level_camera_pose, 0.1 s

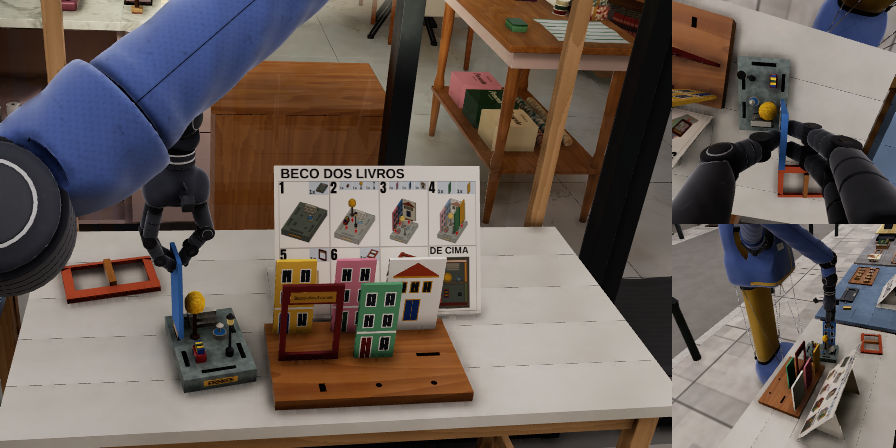R -215 796 1264, -2 100 0, -94 -2 -34, 1, tips 0 -14 176, 15 10 178, -15 10 178. Base. Camera 993, 4 49 87, 100 -8 0
R446699566498600500406498466001t500500500i500500500m500500500 B500500500

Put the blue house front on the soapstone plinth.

R446700566498600500406498466000t500527486i500478488m500478489
